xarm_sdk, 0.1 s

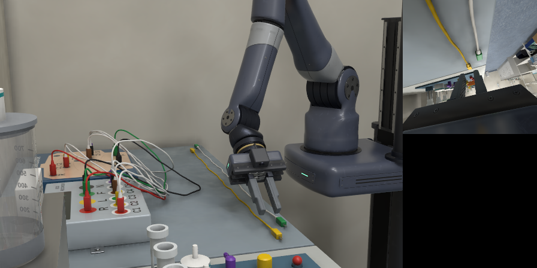R 375 342 905, 0 79 -62, -100 0 0, 21. Base. Camera 718 1206 1237, -23 -95 -20, -97 24 -2
arm.set_servo_cartesian([374.7, 342.1, 905.2, 179.9, 51.8, -90.2])
arm.set_gripper_position(161)
base.move(0.0, 0.0, 0.0)

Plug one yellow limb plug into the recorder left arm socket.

arm.set_servo_cartesian([374.9, 342.9, 903.9, 180.0, 51.9, -90.1])
